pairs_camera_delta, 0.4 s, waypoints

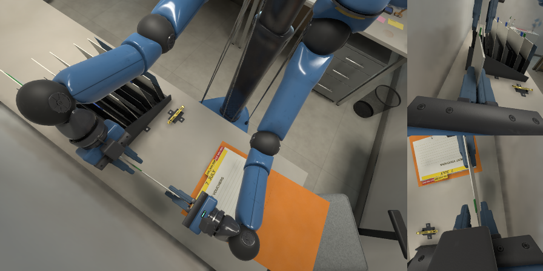R -184 74 469, 33 57 75, -54 77 -35, 22. L -89 160 508, -84 -46 29, 54 -77 35, 6. Base. Camera 760, 11 -37 -92

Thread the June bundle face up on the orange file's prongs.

R: position x=+16 y=+28 z=+37 rotation rx=+0.3 ry=+0.2 rz=+0.4 | L: position x=+0 y=+0 z=+0 rotation rx=+0.2 ry=-0.2 rz=+0.1 grip=-6 | base forward=+0 left=+0 turn_left=+0.0
